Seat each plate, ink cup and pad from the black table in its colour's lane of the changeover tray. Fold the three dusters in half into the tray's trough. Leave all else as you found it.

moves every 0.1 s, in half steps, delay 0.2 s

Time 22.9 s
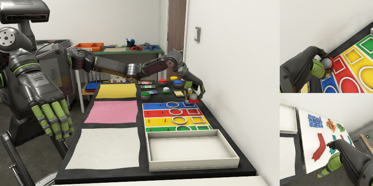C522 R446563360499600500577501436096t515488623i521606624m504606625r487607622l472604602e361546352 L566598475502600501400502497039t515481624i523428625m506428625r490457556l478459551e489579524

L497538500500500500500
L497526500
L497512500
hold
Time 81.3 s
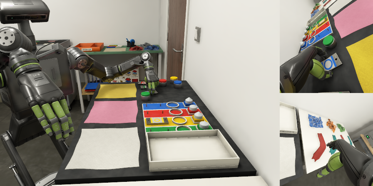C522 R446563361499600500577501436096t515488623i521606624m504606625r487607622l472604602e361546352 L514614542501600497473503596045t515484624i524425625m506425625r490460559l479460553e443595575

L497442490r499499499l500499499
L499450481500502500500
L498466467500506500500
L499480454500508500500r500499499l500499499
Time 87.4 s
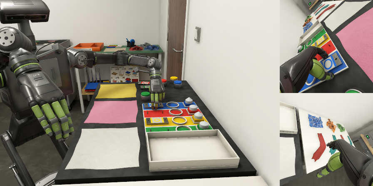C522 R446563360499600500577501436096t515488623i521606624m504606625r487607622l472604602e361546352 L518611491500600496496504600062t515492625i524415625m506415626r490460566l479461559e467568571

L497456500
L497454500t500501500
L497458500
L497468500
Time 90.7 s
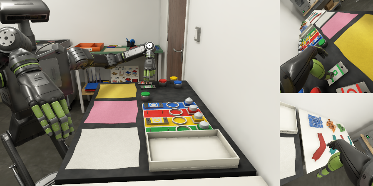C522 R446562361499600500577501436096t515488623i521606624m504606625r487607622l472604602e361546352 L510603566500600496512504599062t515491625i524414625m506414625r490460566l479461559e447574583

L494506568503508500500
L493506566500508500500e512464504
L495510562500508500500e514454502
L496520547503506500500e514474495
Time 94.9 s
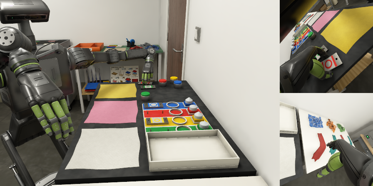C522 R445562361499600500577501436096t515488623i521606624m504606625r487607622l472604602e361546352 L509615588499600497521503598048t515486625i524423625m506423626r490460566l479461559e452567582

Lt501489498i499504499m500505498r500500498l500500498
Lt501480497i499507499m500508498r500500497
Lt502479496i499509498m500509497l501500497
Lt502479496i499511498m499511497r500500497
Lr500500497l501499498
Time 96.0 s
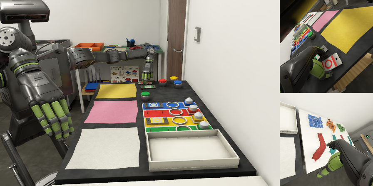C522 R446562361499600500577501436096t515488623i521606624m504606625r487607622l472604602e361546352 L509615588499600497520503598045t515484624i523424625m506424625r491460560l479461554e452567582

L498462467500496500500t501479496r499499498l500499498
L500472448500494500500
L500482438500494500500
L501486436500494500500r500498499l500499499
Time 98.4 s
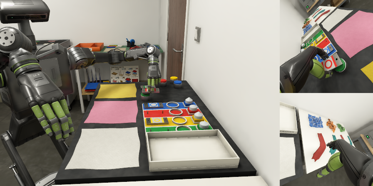C522 R446563360499600500577501436096t515488623i521606624m504606625r487607622l472604602e361546352 L515600513500600497501503600045t514484624i523424625m506424625r490457556l478458551e459566578

L501494436499498498500
L501494436
L501496436500498500500
L502496437500498500500
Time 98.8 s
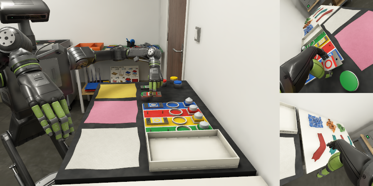C522 R446563360499600500577501436096t515488623i521606624m504606625r487607622l472604602e361546352 L516600499500600497499503600045t514484624i523424625m506424625r490457556l478458551e466558574

L502494437499496498500
L501494436
L501494436
L502494437499498498500
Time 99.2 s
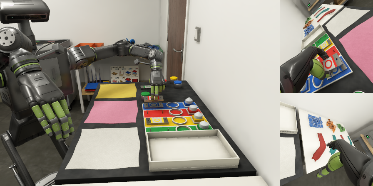C522 R446563360499600500577501436096t515488623i521606624m504606625r487607622l472604602e361546352 L518600485500600497497503600045t514484624i523424625m506424625r490457556l478458551e473548567

L501502446
L499514464498498501500
L499522481
L498522494e506494488
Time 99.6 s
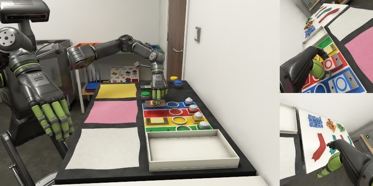C522 R446563360499600500577501436096t515488623i521606624m504606625r487607622l472604602e361546352 L518601473500600497496503600045t514484624i523424625m506424625r490457556l478458551e478541559

L497514500t502479496i500510499e503494493
hold
hold
hold
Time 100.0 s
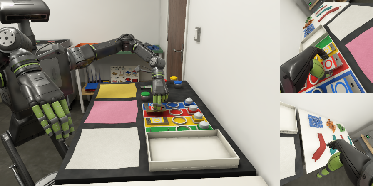C522 R446563361499600500577501436096t515488623i521606624m504606625r487607622l472604602e361546352 L519606471499600497496503600045t514484624i524424625m506424625r490457556l478458551e480540556

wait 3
L496496501
hold
Lt503479496
hold
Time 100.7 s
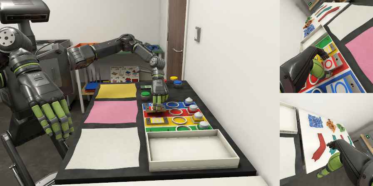C522 R446563360499600500577501436096t515488623i521606624m504606625r487607622l472604602e361546352 L519606471499600497496503600045t514484624i524425626m507424625r490457556l478458551e480540557

hold
hold
L498498501499498506500
L498500501499496508500
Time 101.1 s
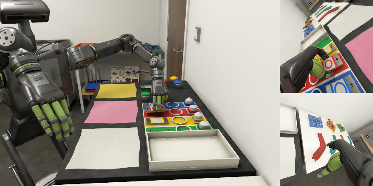C522 R446563360499600500577501436096t515488623i521606624m504606625r487607622l472604602e361546352 L519606471499600497496503600045t515484624i524424626m507424625r490457556l478458551e480540557

L497502500
L497502500498500501500
L497502500
L497500500
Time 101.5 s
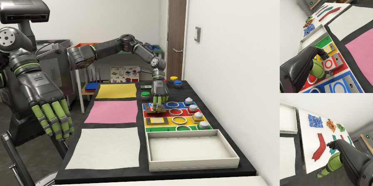C522 R446563360499600500577501436096t515488623i521606624m504606625r487607622l472604602e361546352 L519608471496600496494504600045t515484624i524424626m507424625r490457556l478458551e480541556

L497500500
L497502500
L497502500
L497502500e503492493
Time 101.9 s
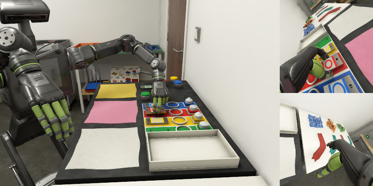C522 R446563360499600500577501436096t515488623i521606624m504606625r487607622l472604602e361546352 L519609471496600495494504600045t515484624i524424626m507424625r490457556l478458551e480541556

L497500500e503486490
L498500501
L498502501
L496502501
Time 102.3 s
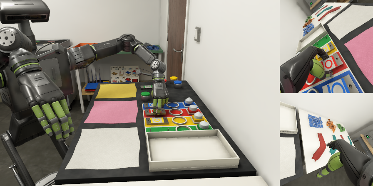C522 R446563360499600500577501436096t515488623i521606624m504606625r487607622l472604602e361546352 L519610471496600495494504600045t515484624i524424626m507424625r490457556l478458551e481540555

L496502501
hold
hold
L497498500t501484497i499508498m499508498
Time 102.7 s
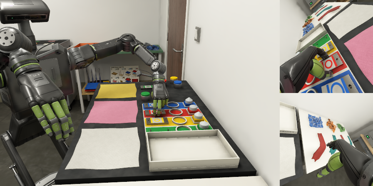C522 R446563360499600500577501436096t515488623i521606624m504606625r487607622l472604602e361546352 L519612471495600495494504600045t515484624i524424626m507424625r490457556l478458551e481540555

Lt500495500i500503500m500503500
Lt500501500i500499500m500499500
Lt500503500i500497500m500497500
Lt500505500i500495500m500495500
Lt500508500i500490500m500491500r500500503l500502504
Lt500508500i500493500m500493500r500501503l500501503
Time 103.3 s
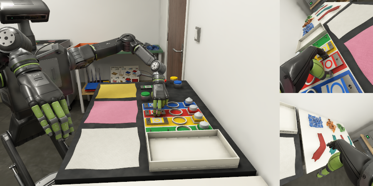C522 R446563360499600500577501436096t515488623i521606624m504606625r487607622l472604602e361546352 L519612471496600495494504600050t515487625i524422626m506422625r490457556l478458551e481540555

Lr500502507l501502506
Lr500501503l500500503
L498498501t500499500l500500503
Lr500500502l500500502
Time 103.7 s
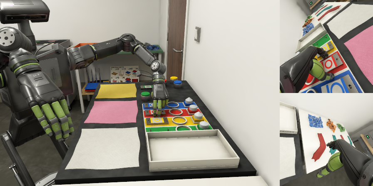C522 R446563360499600500577501436096t515488623i521606624m504606625r487607622l472604602e361546352 L519612471496600495494504600065t515495625i524415626m506414625r490459562l478460556e481540555

Li499500500r500500503
Lt500498500
L497488500r500500502l501500501
L497478500t500497500r500500502
L497466500
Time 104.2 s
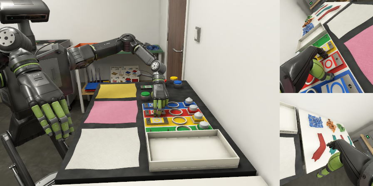C522 R446563360499600500577501436096t515488623i521606624m504606625r487607622l472604602e361546352 L519611471495600495494504600064t515493625i523414626m506414625r490459564l478460558e481540555

L497458500t500499500r500501501l500501501
L497454500
L497456500
L497466500
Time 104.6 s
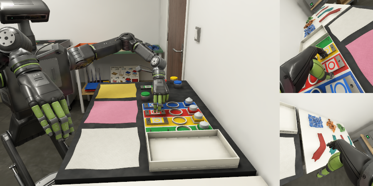C522 R446563360499600500577501436096t515488623i521606624m504606625r487607622l472604602e361546352 L519603471496600495494505600062t515492625i523414626m506414625r490460566l479461559e480538556

L497476500
hold
hold
hold
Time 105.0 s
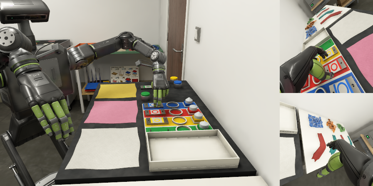C522 R446563360499600500577501436096t515488623i521606624m504606625r487607622l472604602e361546352 L519598471496600495494504600062t515492625i523414626m506414625r490460566l478461559e479537557

L498496514500492500500t500512500i500488500m500488500
L498496531502484499500t500520499i500480499m500479500
L497496544502478499500
L495498552502474499500t500511498
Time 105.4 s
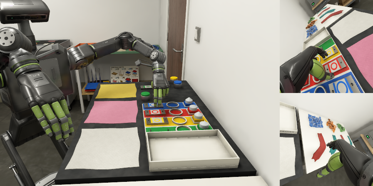C522 R446563360499600500577501436096t515488623i521606624m504606625r487607622l472604602e361546352 L519598474496600495488504599083t515502625i523403626m507404626r490460566l478461559e477539560

L493498556502472499500t500503499
L496498557502470499500
L496498557503470500500
L496496560503470500500
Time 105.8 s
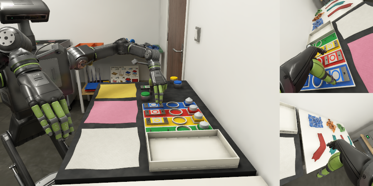C522 R446562361499600500577501436096t515488623i521606624m504606625r487607622l472604602e361546352 L518598486498600495468504595096t515512623i523394624m507394626r490460566l478461559e469555572

L496496560502468499500
L497498561502468499500
L495498562504468499500
L495496562504470499500
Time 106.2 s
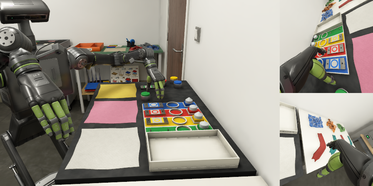C522 R446563360499600500577501436096t515488623i521606624m504606625r487607622l472604602e361546352 L518598497499600495449504586096t515512623i523394624m507394626r490460566l478461559e462571575

L494496561503470500500
L496498560503470500500
L496496560504470499500e467518512
L497496561504468499500
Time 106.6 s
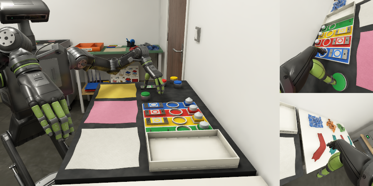C522 R446563361499600500577501436096t515488623i521606624m504606625r487607622l472604602e361546352 L517598512500600496428503569096t515512623i523394624m507394626r490460566l478461559e451585577

L497496561503468500500
L496498560502470499500
L496498560502470499500
L496496560503470500500
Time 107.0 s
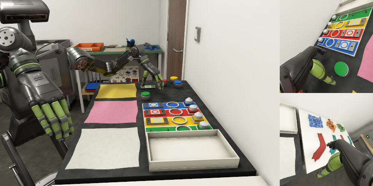C522 R446563361499600500577501436096t515488623i521606624m504606625r487607622l472604602e361546352 L516598525501600497414502550096t515512623i523394624m507394626r490460566l478461559e443589578

L497496558503470500500
L497498558503468498500
L496498560503468498500
L496500560503470500500
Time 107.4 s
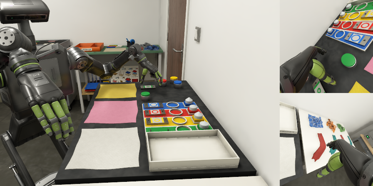C522 R446562361499600500577501436096t515488623i521606624m504606625r487607622l472604602e361546352 L516598539502600499404502529096t515512623i523394624m507394626r490460566l478461559e438593579

L496506560503474500500
L494514561502478499500
L492522562500482500500
L492526562500486500500
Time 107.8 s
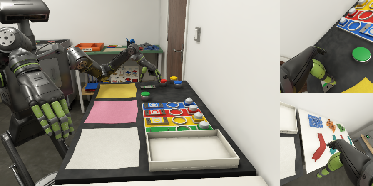C522 R446562361499600500577501436096t515488623i521606624m504606625r487607622l472604602e361546352 L515600552502600500400502509096t515512623i523394624m507394626r490460566l478461559e432596578

L495524558502488499500
L494524551502488499500
L495518538500490500500
L497512527501494502500
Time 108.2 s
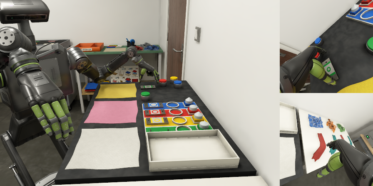C522 R445562361499600500577501436096t515488623i521606624m504606625r487607622l472604602e361546352 L513606565502600500400502499096t515512623i523394624m507394626r490460566l478461559e426599578

L498504514
L498498504502498499500
hold
L498498497
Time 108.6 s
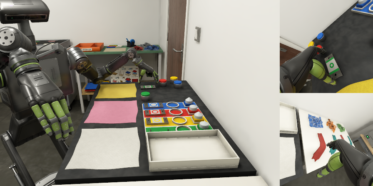C522 R445562361499600500577501436096t515488623i521606624m504606625r487607622l472604602e361546352 L513608569502600500400502496096t515512623i523394624m507394626r490460566l478461559e424600577

Lt500503499i498495498m497495499
hold
hold
hold
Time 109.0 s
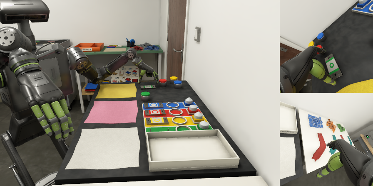C522 R445562361499600500577501436096t515488623i521606624m504606625r487607622l472604602e361546352 L513608569502600501400502495096t515514622i522391623m504390625r490460566l478461559e424600577

hold
hold
hold
hold
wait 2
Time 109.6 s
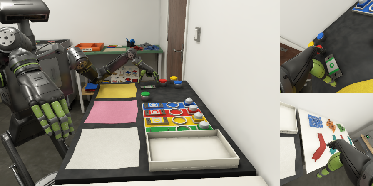C522 R445562361499600500577501436096t515488623i521606624m504606625r487607622l472604602e361546352 L513608569502600501400502495096t515515622i521390622m504389625r490460566l478461559e424600577

hold
hold
L500496497
hold
L499498498
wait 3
R499496498 Le495494503
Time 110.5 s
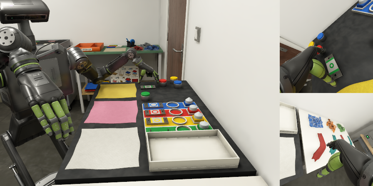C522 R445562361499600500577501436096t515488623i521606624m504606625r487607622l472604602e361546352 L513608569502600501400502495096t515515622i521390622m504389625r490460566l478461559e424600577

R499490498e500490500 L499498498e492490503
R497484500e500484500 Le492488499
R497478500e500480500 L497500500e489488495
R498472497e500474500 Le488484494
R498468497e500468500 Le487480492
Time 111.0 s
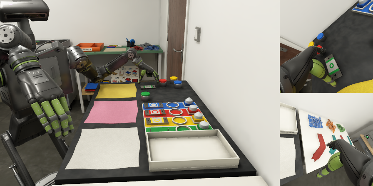C522 R445560361499600500577501436096t515488623i521606624m504606625r487607622l472604602e361543352 L513608569502600501400502495096t515515622i521390622m504389625r490460566l478461559e423597577

R499464498e500464500 Le486476490
R499462498e500462500 Le485476489
R497458500e500458500 Le485474489
R497458500e500458500 Le485472489
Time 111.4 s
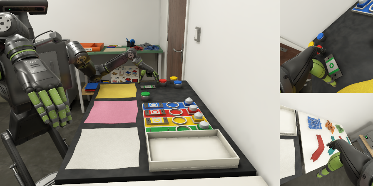C522 R446553361499600500577501436096t515488623i521606624m504606625r487607622l472604602e362535352 L513608569502600501400502495096t515515622i521390622m504389625r490460566l478461559e420592575

R497458500e500458500 Le486472490
R499458498e500460500 Le486472490
R498458497e500460500 Le487472489
R497462500e500462500 Le490474490
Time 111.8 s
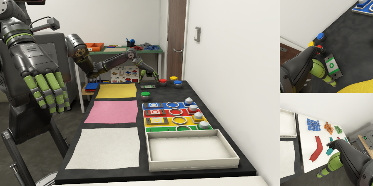C522 R446544361499600500577501436096t515488623i521606624m504606625r487607622l472604602e362526352 L513608569502600501400502495096t515515622i521390622m504389625r490460566l478461559e417586573

R497468500e500468500 Le491478491
R497470500e500472500 Le493480493
R497476500e500476500 L497496500e494484495
R497482500e500482500 Le497488495
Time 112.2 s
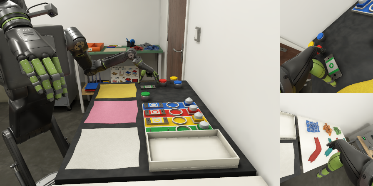C522 R446536361499600500577501436096t515488623i521606624m504606625r487607622l472604602e361519352 L513608569502600500400502495096t515515622i521390622m504389625r490460566l478461559e415581571

R497486500 L497496500
hold
L497496500
hold
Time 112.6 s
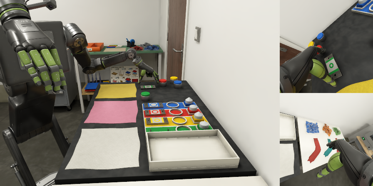C522 R446533361499600500577501436096t515488623i521606624m504606625r487607622l472604602e362516352 L513608569502600501400502495096t515515622i521390622m504389625r490460566l478461559e415579570

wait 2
L496500501
L494504502
L494506502
L497506500
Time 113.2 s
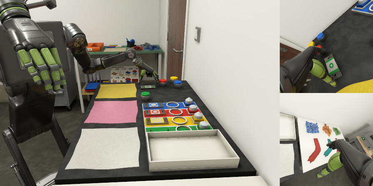C522 R446532361499600500577501436096t515488623i521606624m504606625r487607622l472604602e362516352 L513608569502600501400502495096t515515622i521390622m504389625r490460566l478461559e414580570

L497506500
L497506500
L497506500
L497506500
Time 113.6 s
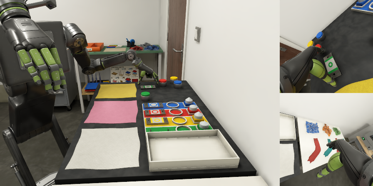C522 R446532361499600500577501436096t515488623i521606624m504606625r487607622l472604602e362516352 L513610569502600501400502495096t515515622i521390622m504389625r490460566l478461559e414580570

L497506500
L499506498
L499506498
L497506500
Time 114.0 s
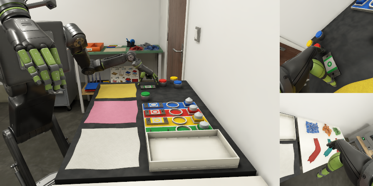C522 R446532361499600500577501436096t515488623i521606624m504606625r487607622l472604602e362516352 L513612569502600501400502495096t515515622i521390622m504389625r490460566l478461559e413581569

L498506501
L498504501
L497504500
L497506500
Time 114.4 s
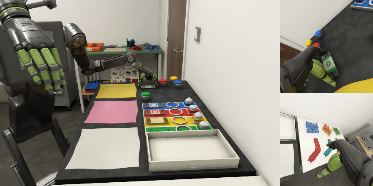C522 R446532361499600500577501436096t515488623i521606624m504606625r487607622l472604602e362516352 L513615569502600501400502495096t515515622i521390622m504389625r490460566l478461559e413581569

L497506500
L497506500
Lm501500500
L497496500
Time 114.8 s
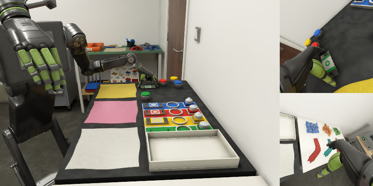C522 R446532361499600500577501436096t515488623i521606624m504606625r487607622l472604602e362516352 L513616569502600501400503495096t515515622i521390622m504389624r490460566l478461559e413582568

Lt499499500m501500501
hold
hold
Lm499500500
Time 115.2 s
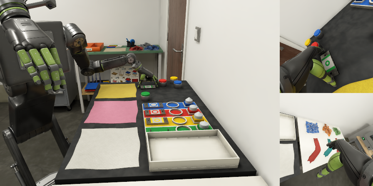C522 R446532361499600500577501436096t515488623i521606624m504606625r487607622l472604602e362516352 L512616569502600501400502495096t515515622i521390622m504388625r490460566l478461559e413582568

Lm499500499
Lt501491502i502509503m502510500
hold
Lt501491502
Lt500498502i501503501m501506501
